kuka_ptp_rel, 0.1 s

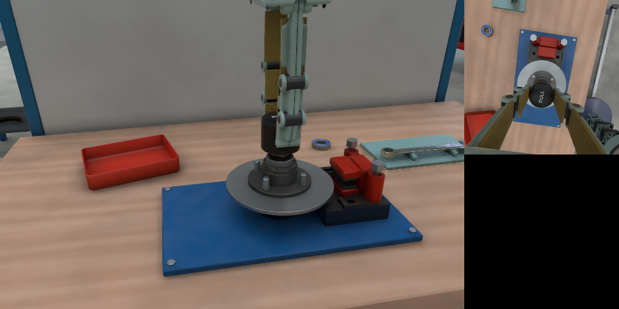R joints 36 36 102 0 42 -127, 651 -456 166, 0 0 -100, -100 -1 0, 57. Torso joints 145. Camera 144 -305 372, 89 -14 -44, -16 -99 -3

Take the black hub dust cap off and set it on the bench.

PTP_REL {A1 -0.06, A2 0.23, A3 -1.61, A4 -0.01, A5 1.45, A6 0.07}
GRIP(51.3)
